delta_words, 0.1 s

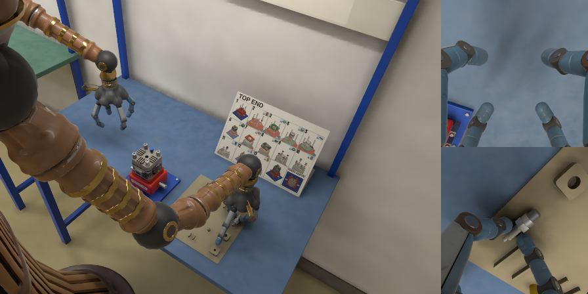R 166 1090 753, 0 100 0, -84 0 54, 15, tips 0 -18 178, 143 0 160, 0 17 178, -143 0 160. L -373 992 1160, 0 100 0, -63 0 78, 101, tips 0 60 179, 61 0 179, 0 -60 179, -60 0 179. Base. Camera 1108, 6 69 72, 100 -9 0

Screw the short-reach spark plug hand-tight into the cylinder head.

R down 1 open 3t500499501i503500498m500502501r497500497 L right 0 close 1t500500500i501500500m500500500r500500500 B500500500
